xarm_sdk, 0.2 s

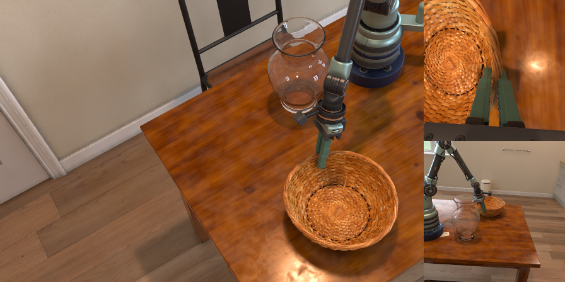R 394 -90 70, 34 -8 -94, -82 -52 -25, 9. Camera 1135 -9 1306, -50 -25 -83, -25 96 -13
arm.set_servo_cartesian([394.3, -89.5, 69.6, -164.9, -13.9, -61.2])
arm.set_gripper_position(94)

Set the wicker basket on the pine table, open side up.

arm.set_servo_cartesian([393.7, -89.1, 69.0, -165.0, -13.8, -61.2])
arm.set_gripper_position(0)
